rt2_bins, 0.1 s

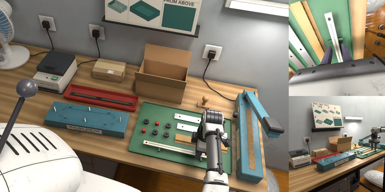R 628 -346 40, -1 1 -100, -100 -3 1, 30. Base. Camera 58 -219 945, 66 14 -74, 26 -97 5

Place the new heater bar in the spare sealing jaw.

0 128 128 125 128 128 128 185 128 128 128
